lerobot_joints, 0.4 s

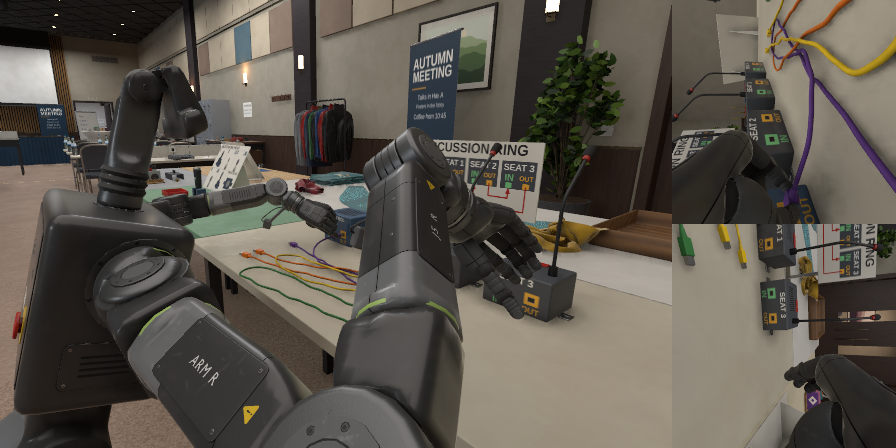R joints 123 89 -72 127 69 -83 -6, 469 -437 166, 31 -60 -74, 89 46 0, 96, tips 15 -12 123, 21 106 124, 4 106 125, -13 107 122, -28 104 102. L joints 95 56 -70 80 116 -46 -97, 703 262 42, 74 -9 -67, 4 99 -9, 5, tips 13 -32 125, 16 -57 126, 7 -46 63, -10 -43 56, -22 -42 51. Torso joints 110. Base. Camera 15 -660 365, 58 77 -24, 80 -60 0
{"right_j1.pos": 123.2, "right_j2.pos": 89.0, "right_j3.pos": -72.3, "right_j4.pos": 127.4, "right_j5.pos": 68.9, "right_j6.pos": -83.3, "right_j7.pos": -6.1, "right_grip.pos": 100, "right_thumb_x.pos": 15.0, "right_thumb_y.pos": -12.0, "right_thumb_z.pos": 123.1, "right_index_x.pos": 21.1, "right_index_y.pos": 105.6, "right_index_z.pos": 124.2, "right_middle_x.pos": 4.0, "right_middle_y.pos": 106.2, "right_middle_z.pos": 125.3, "right_ring_x.pos": -12.5, "right_ring_y.pos": 106.7, "right_ring_z.pos": 121.6, "right_little_x.pos": -28.2, "right_little_y.pos": 104.4, "right_little_z.pos": 102.2, "left_j1.pos": 95.0, "left_j2.pos": 55.7, "left_j3.pos": -70.4, "left_j4.pos": 80.1, "left_j5.pos": 116.2, "left_j6.pos": -45.7, "left_j7.pos": -96.8, "left_grip.pos": 5, "left_thumb_x.pos": 13.0, "left_thumb_y.pos": -31.6, "left_thumb_z.pos": 124.5, "left_index_x.pos": 15.8, "left_index_y.pos": -56.7, "left_index_z.pos": 126.1, "left_middle_x.pos": 6.8, "left_middle_y.pos": -45.5, "left_middle_z.pos": 62.6, "left_ring_x.pos": -10.3, "left_ring_y.pos": -42.7, "left_ring_z.pos": 55.6, "left_little_x.pos": -21.9, "left_little_y.pos": -41.6, "left_little_z.pos": 50.9, "t1.pos": 109.9, "forward.pos": 0.0, "left.pos": 0.0, "turn_left.pos": 0.0}

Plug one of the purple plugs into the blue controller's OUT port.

{"right_j1.pos": 123.2, "right_j2.pos": 89.0, "right_j3.pos": -72.3, "right_j4.pos": 127.4, "right_j5.pos": 68.9, "right_j6.pos": -83.3, "right_j7.pos": -6.1, "right_grip.pos": 100, "right_thumb_x.pos": 14.9, "right_thumb_y.pos": -11.9, "right_thumb_z.pos": 123.1, "right_index_x.pos": 21.1, "right_index_y.pos": 105.6, "right_index_z.pos": 124.2, "right_middle_x.pos": 3.9, "right_middle_y.pos": 106.2, "right_middle_z.pos": 125.3, "right_ring_x.pos": -12.6, "right_ring_y.pos": 106.7, "right_ring_z.pos": 121.6, "right_little_x.pos": -28.2, "right_little_y.pos": 104.3, "right_little_z.pos": 102.2, "left_j1.pos": 95.6, "left_j2.pos": 54.2, "left_j3.pos": -70.6, "left_j4.pos": 78.0, "left_j5.pos": 116.0, "left_j6.pos": -46.5, "left_j7.pos": -95.4, "left_grip.pos": 0, "left_thumb_x.pos": 14.1, "left_thumb_y.pos": -41.3, "left_thumb_z.pos": 122.2, "left_index_x.pos": 17.2, "left_index_y.pos": -46.5, "left_index_z.pos": 122.8, "left_middle_x.pos": 6.7, "left_middle_y.pos": -45.6, "left_middle_z.pos": 62.6, "left_ring_x.pos": -10.7, "left_ring_y.pos": -43.2, "left_ring_z.pos": 56.0, "left_little_x.pos": -21.2, "left_little_y.pos": -40.8, "left_little_z.pos": 51.8, "t1.pos": 109.9, "forward.pos": 0.0, "left.pos": 0.0, "turn_left.pos": 0.0}
